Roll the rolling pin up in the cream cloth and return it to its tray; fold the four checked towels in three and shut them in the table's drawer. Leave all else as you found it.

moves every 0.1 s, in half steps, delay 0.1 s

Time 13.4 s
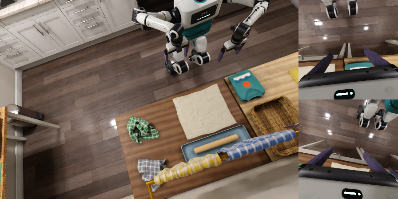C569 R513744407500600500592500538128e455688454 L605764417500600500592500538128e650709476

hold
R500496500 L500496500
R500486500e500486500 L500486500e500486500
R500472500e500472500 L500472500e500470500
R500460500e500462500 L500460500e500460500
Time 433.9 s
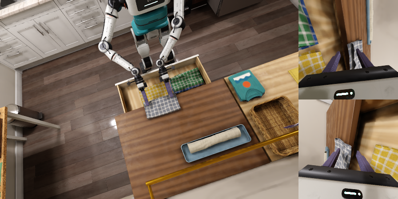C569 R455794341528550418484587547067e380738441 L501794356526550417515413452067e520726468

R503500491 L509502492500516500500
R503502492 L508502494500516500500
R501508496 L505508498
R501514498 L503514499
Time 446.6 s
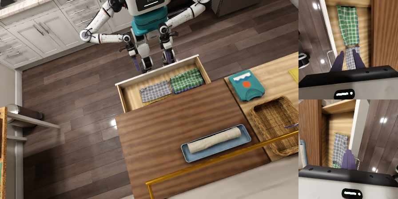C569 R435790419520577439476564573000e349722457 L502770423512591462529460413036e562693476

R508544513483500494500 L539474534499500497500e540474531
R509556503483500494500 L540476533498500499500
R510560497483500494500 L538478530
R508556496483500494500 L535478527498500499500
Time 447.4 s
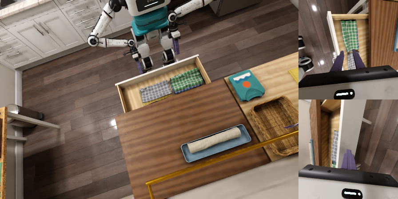C569 R439810418525562426481579559000e354738460 L517761434513590459529457414036e577687489

R505510487 L509496505
R501504496
hold
L500500500
R499500497
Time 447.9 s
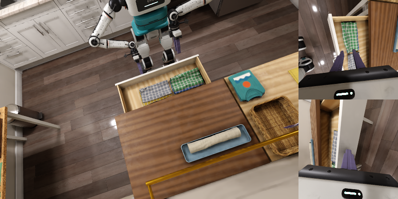C569 R440811417525561425481579558000e355738459 L518761435513591460529457414036e578687490

R501500490
R506498483
R507498479
R509500474
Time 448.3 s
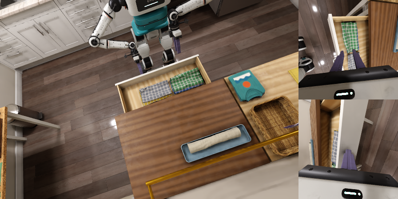C569 R440811415525562425481579559000e355738459 L518761435513590459529457414036e578687490

R515500456e517496482
R519500443
R521500439
R520498441
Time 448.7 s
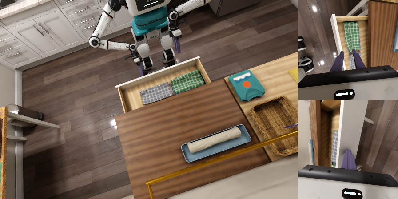C569 R442811408525562426480579559000e358737456 L518761435513590459529457414036e577687490

R520498441
R520498441
R520498441
R520498441
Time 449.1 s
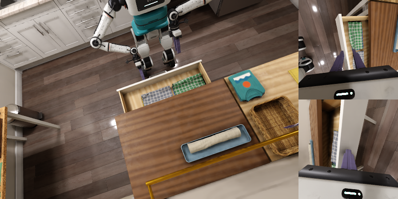C569 R446811399525562426480578559000e361737453 L518761435513590459529457414036e577687490

R521498439
R520498441
R520498441
R520498441
